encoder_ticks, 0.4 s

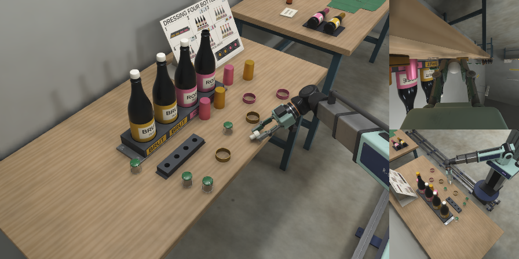R joints 42 73 103 100 58 -90 70, 625 -251 27, 44 74 -50, -86 51 0, 28. Torso joints 589. Camera 263 581 911, 44 -56 -70, -78 -62 0
2520,2875,103,100,2710,1022,2843,28,589

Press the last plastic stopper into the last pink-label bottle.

2491,2997,105,102,2601,921,2885,18,589
